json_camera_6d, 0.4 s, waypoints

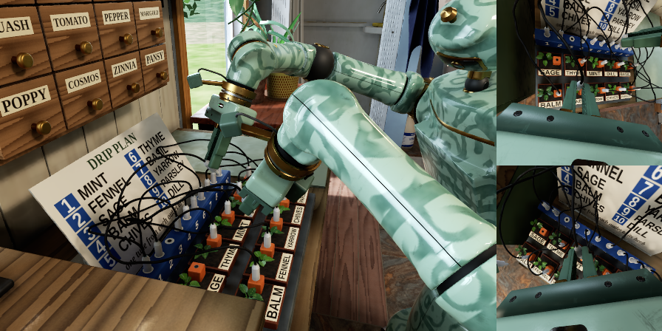R -70 -10 690, -36 91 19, -49 -36 80, 12. L 4 57 542, -37 53 76, 47 -60 64, 11. Base. Camera 463, -1 -90 -44
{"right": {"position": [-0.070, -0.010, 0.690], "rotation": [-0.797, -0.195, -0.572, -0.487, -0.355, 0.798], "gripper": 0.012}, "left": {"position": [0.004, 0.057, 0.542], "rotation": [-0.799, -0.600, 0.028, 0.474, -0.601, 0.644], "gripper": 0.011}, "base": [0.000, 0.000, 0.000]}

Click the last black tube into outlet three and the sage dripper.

{"right": {"position": [-0.112, 0.069, 0.660], "rotation": [-0.646, -0.453, -0.615, -0.494, -0.366, 0.788], "gripper": 0.000}, "left": {"position": [-0.051, 0.119, 0.554], "rotation": [-0.641, -0.767, 0.024, 0.496, -0.390, 0.776], "gripper": 0.000}, "base": [0.000, 0.000, 0.000]}
